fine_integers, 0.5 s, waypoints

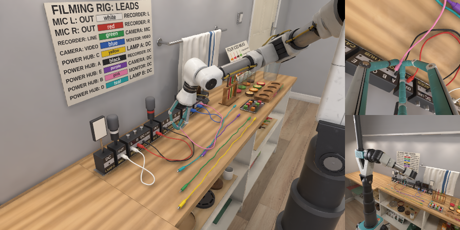R 568 -195 65, 29 1 -96, -4 100 0, 4, tips 0 -16 198, 4 2 199, -3 2 199. Base. Camera 48 555 600, 52 -72 -46, -81 -59 0
56761,-19535,6508,-511,28448,132,361,0,-1606,19816,423,181,19900,-349,185,19911,0,0,0

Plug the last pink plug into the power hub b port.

59744,-21084,3682,343,28278,-37,1428,0,-276,19405,-1517,-892,18994,1668,-956,18919,-6,2,0
